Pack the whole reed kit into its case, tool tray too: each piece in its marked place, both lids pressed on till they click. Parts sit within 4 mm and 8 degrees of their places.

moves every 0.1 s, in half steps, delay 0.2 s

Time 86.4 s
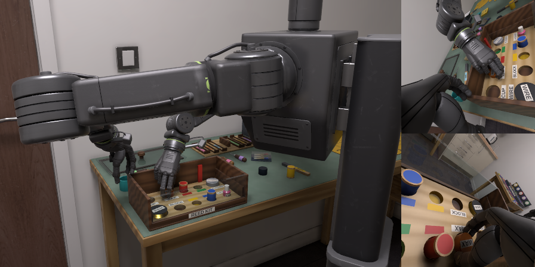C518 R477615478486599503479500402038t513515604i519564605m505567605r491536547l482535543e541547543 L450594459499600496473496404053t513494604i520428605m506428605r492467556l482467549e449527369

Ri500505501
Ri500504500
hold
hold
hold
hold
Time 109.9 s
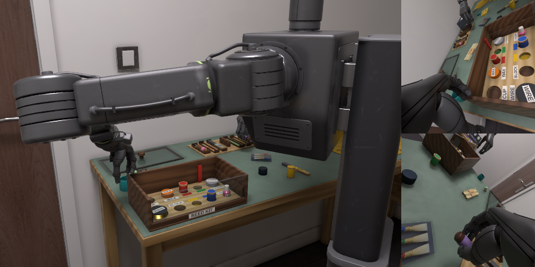C518 R547604576495600507414499449014t512527604i520553605m505554605r492534549l482534544e615523546 L450594460499600496473496404053t513494604i520428605m506428605r492467556l482467549e449527369

R538476622
R531480603502502498500r500501499l500501500e427518532
R520486568
hold
hold
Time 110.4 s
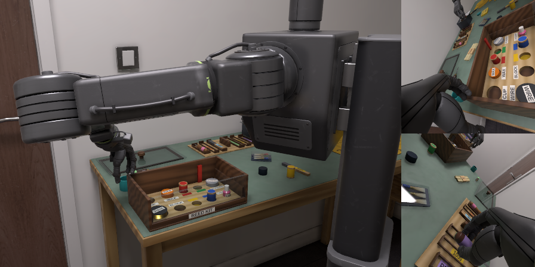C518 R555599602495600507413499450014t512527604i520553605m505554605r491535548l482535543e602527552 L450594460499600496473496404053t513494604i520428605m506428605r492467556l482467549e449527369

hold
hold
hold
R502536498508500503500
R504568496511500507500
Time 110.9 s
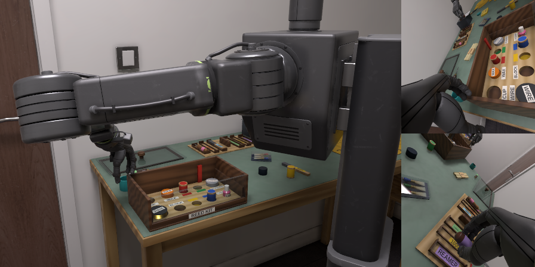C518 R555598605496600508413500450014t512527604i520553605m505554605r491535547l482535543e601527552 L450594459499600496473496404053t513494604i520428605m506428605r492467556l482467549e449527369

R506574497511500507500
R504556496
R502528496
R502512496
hold
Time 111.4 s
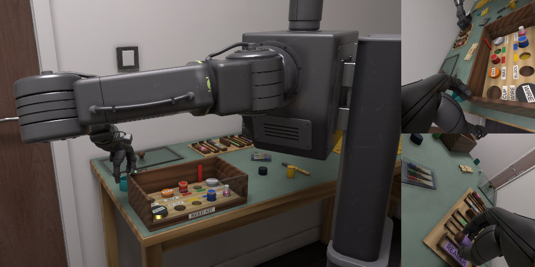C518 R556610605492599513413500450014t512527604i520553605m505554605r491535547l482535543e599531553 L450594460499600496473496404053t513494604i520428605m506428605r492467556l482467549e449527369

hold
hold
R498504498t501511497r500501499
R498512498500502500500
R498520498
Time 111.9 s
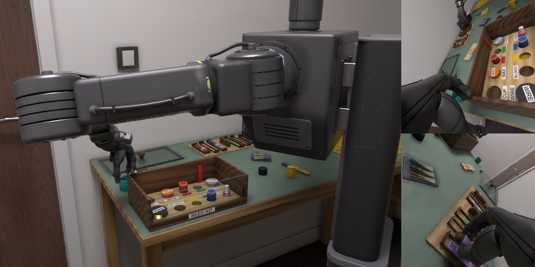C518 R556611605492599513413500450014t512527604i520553605m505554605r491536547l482535543e599531553 L450594460499600496473496404053t513494604i520428605m506428605r492467556l482467549e449527369

R500522498
R500522496
R500518496e492520499
R500512496
hold
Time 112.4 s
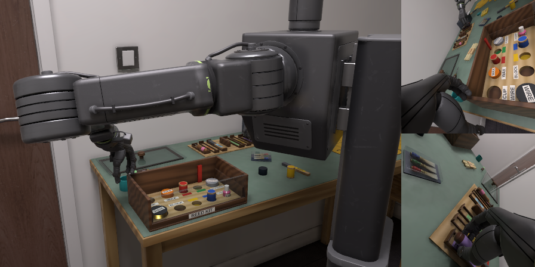C518 R555616605492599513413500451014t512527604i520553605m505553604r492536547l482535543e596534553 L450594460499600496473496404053t513494604i520428605m506428605r492467556l482467549e449527369

hold
hold
Rt501509497i499495498m500496498
Rt500503499i500498499m500498499
Rt500499500i500501500m500501500
Rt500499500i500502500m500502500
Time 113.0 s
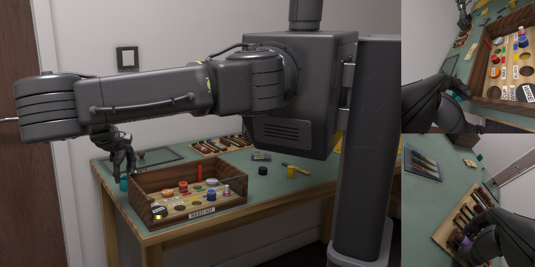C518 R555617605492599513413500451014t512526604i520553605m505553604r492536547l482535543e596535553 L450594460499600496473496404053t513494604i520428605m506428605r492467556l482467549e449527369

Rt500499500i500502500m500502500
Rt500498500i500503500m500503500
Rt500494500i500506500m500506500r500499501l500499501
Rt501489500i500511500m500511500l500500502
Rt501484500i500515500m500515500r500498505l500499503
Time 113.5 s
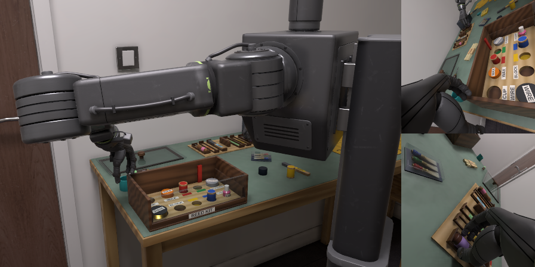C518 R556617605492599513413500451020t512524604i520556605m505557604r492536547l482535543e596535553 L450594460499600496473496404053t513494604i520428605m506428605r492467556l482467549e449527369

Rm500511501r500499503
Rr500499506l501498504
hold
Rr500500504
Rl500500501
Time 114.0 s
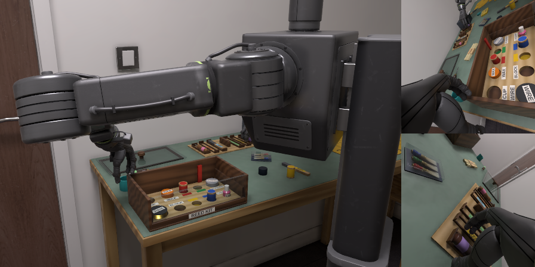C518 R556617605492599513413500451052t513507604i520571605m505572605r492534553l482533548e596535553 L450594460499600496473496404053t513494604i520428605m506428605r492467556l482467549e449527369

Rl500500501
Rl500500501
R502500498
hold
R500498498
R500492496
R500486496e510500497
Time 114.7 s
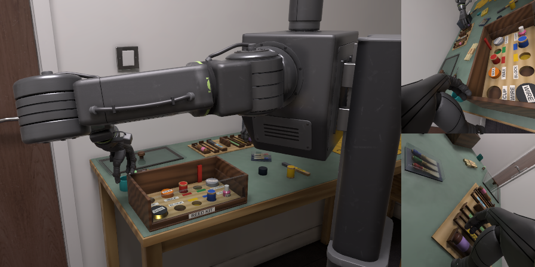C518 R556617605492599513413500451053t513506604i520572605m505572605r492534555l482533550e596536553 L450594460499600496473496404053t513494604i520428605m506428605r492467556l482467549e449527369

R500468496
R500446498
R500414498
R506390499500504500500
R534396499498520500500
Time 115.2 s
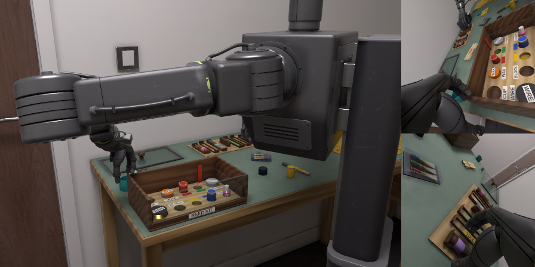C518 R556611605493599513413500451053t513506604i520572605m505572605r492534555l482533550e601532552 L450594460499600496473496404053t513494604i520428605m506428605r492467556l482467549e449527369

R568422502494538498500
R604458505488558497500
R624486506486570497500
R632502509484576499500
R632506509486576499500
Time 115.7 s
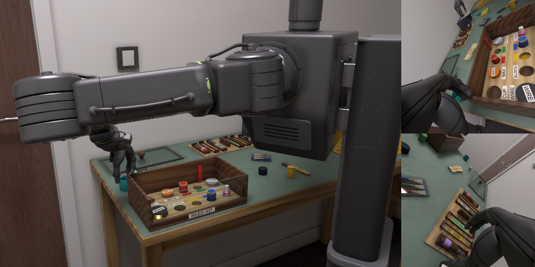C518 R567595606497599511404500473053t513506604i520572605m505572605r492534555l482533550e616521546 L450594459499600496473496404053t513494604i520428605m506428605r492467556l482467549e449527369

R622512508486570501500e545490470
R604516505490558501500e536500473
R568514502492538501500e524510482
hold
R510500499
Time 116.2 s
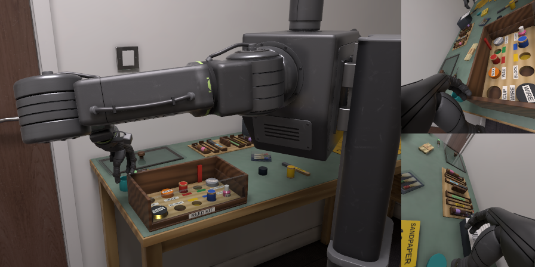C518 R593597608500600501403499523053t513506604i520572605m505572605r492534555l482533550e625519540 L450594460499600496473496404053t513494604i520428605m506428605r492467556l482467549e449527369

hold
hold
hold
hold
Re508512497
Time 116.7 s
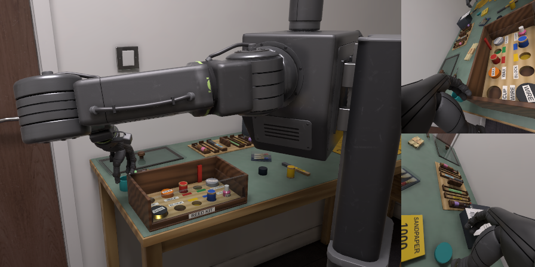C518 R595598608500600500404500528053t513506604i520572605m505572605r492534555l482533550e625519539 L450594460499600496473496404053t513494604i520428605m506428605r492467556l482467549e449527369

Re513522491 Le500496504
Re513530487
Re513530487 Le500498502
Re511534487
Re511536485
Re509538487
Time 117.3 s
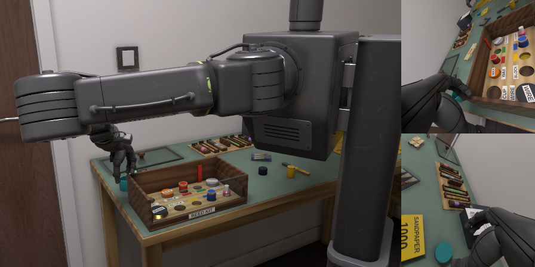C518 R596598608500600500404500528053t513506604i520572605m505572605r492534555l482533550e628525537 L450594460499600496473496404053t513494604i520428605m506428605r492467556l482467549e449527369

Re507540487
R500504498e503542488
R498528500e492536497
R498554500502500498500e483532511
R498570500e479534510
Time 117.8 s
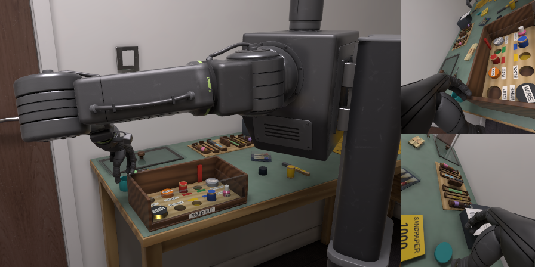C518 R595598608500600500404500528053t513506604i520572605m505572605r492534555l482533550e629533535 L450594460499600496473496404053t513494604i520428605m506428605r492467556l482467549e449527369

R500572500e478560498
R502564498e475594488
R498554496e471598486
R496546496e469578489
R496536498e470556495
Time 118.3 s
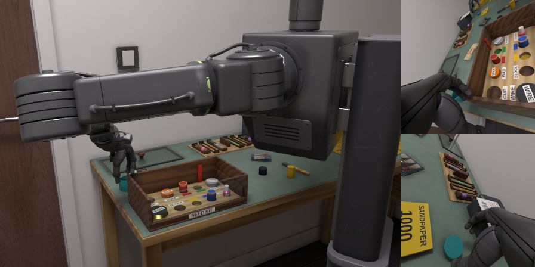C518 R596613608501600501404501528053t513506604i520572605m505572605r492534555l482533550e625547534 L450594460499600496473496404053t513494604i520428605m506428605r492467556l482467549e449527369

R498522498500500500500e478534498
hold
hold
hold
Rt500502500i500499500m500499500 L501498494
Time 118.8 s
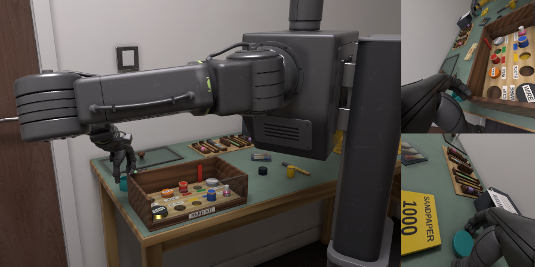C518 R595619608501600500404500528053t513506604i520572605m505572605r492534555l482533550e621554533 L450594460499600496473496404053t513494604i520428605m506428605r492467556l482467549e449527369

R500498496t500507500i500493500m500494500 L490492477
R500500496t500511500i500489500m500489500 L476488456
Rt500505500i500498500m500498499 L460498426
Rt500501500i500499500m500499500 L448514405
R500498498t500502500i500498500m500498499 L446528401e527506436
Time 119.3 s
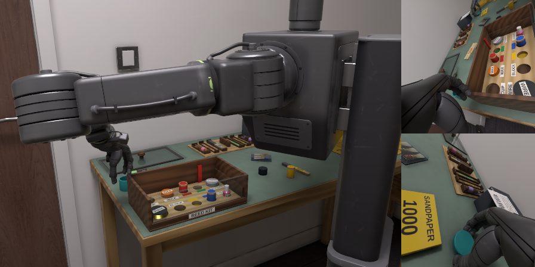C518 R595619608501600500404500528039t513514604i520564605m505565605r492534555l482533550e621555533 L447593454499600496473496404053t513494604i520428605m506428605r492467556l482467549e450526364

R500496498t500508499i499494499m500493499r500500498l500500499 L451530412
R500490500t501514498i499492499m500491498l501500498 L469520441
R500480498t501515497r500500497 L484510471
R500466498t501515497i500493499l501500498
R500448498t501515497m499492498r500500498l500500498
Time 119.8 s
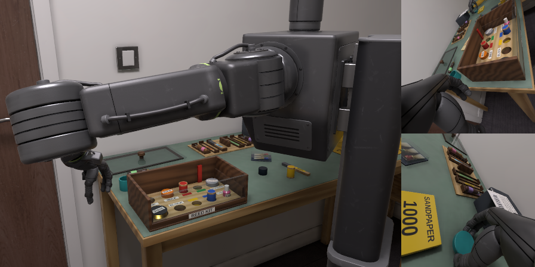C518 R595618608501600500404501528036t513515604i520563605m506563605r492534553l482533548e621554533 L438597438499600496473496404053t513494604i520428605m506428605r492467556l482467549e455528353

R502418498r500500498l500500498
R498394496r500500498l500500498
R479390482
R457406466500498500500r500500498l500501498e538466479
R428442444500496500500e536474473
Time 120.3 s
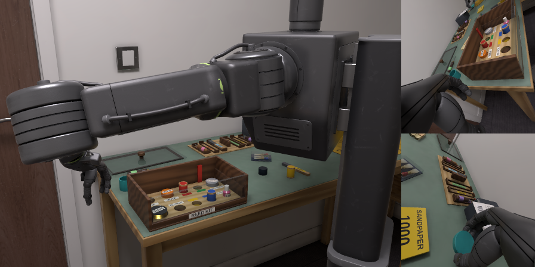C518 R594601608501600501404500528036t513515604i520563605m505564605r492534551l482533545e628548531 L438597438499600496473496404053t513494604i520428605m506428605r492467556l482467549e455528353

R408474428500494502500
R394498419498494502500r500501498l500501499
R391508417498494502500
R391510415
R391510415500494502500e502500498
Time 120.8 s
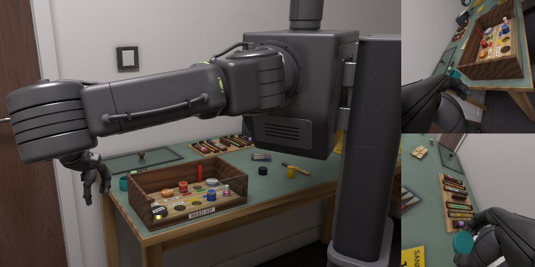C518 R576595594501600501403501525036t513515604i520563605m505564605r492535548l482535543e634544526 L438597438499600496473496404053t513494604i520428605m506428605r492467556l482467549e455528354

R391510415500494502500e495498508
R389508416500494502500r499501499
R389506416500494502500e479466538
R391508417500494502500e469436556
R391508417500494502500e454422568
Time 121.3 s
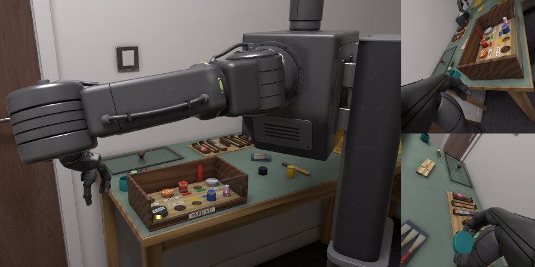C518 R552597577501600501402501521036t513515604i520563605m505564605r491535547l482535543e632542529 L438597438499600496473496404053t513494604i520428605m506428605r492467556l482467549e455528353

R391510415498494502500e433422577
R389510414498494502500e421434576
R389510414498494502500e405448574
R389510414500494502500
R389508414500494502500
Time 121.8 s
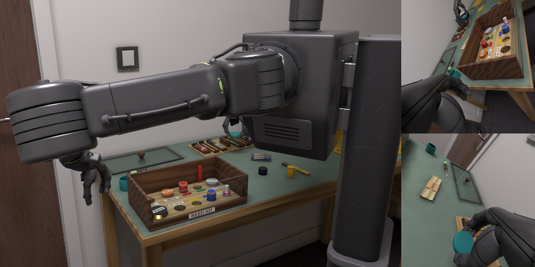C518 R529599560501600501402501517036t513515604i520563605m505563605r491536547l482535543e619527544 L438597438499600496473496404053t513494604i520428605m506428605r492467556l482467549e455528353

R391508415500494502500e379486552 Le500500504
R391508415498494502500
R393510415498494502500
R391508417
R391508417500496502500
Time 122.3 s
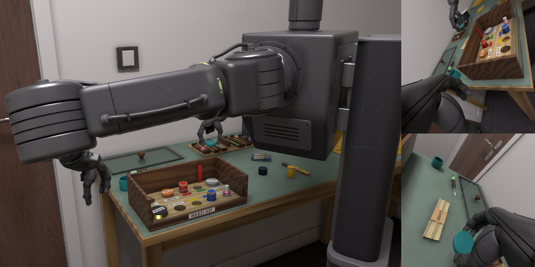C518 R505601542501600500401501513036t513515604i520563605m505563605r491536547l482535543e593524555 L438597438499600496473496404053t513494604i520428605m506428605r492467556l482467549e455528353

R391506417500496502500e361514502
R392506419500494502500e366516493
R392506419500494502500e367514483
R392508419500494502500e370516473
R392508419500494502500e371514463
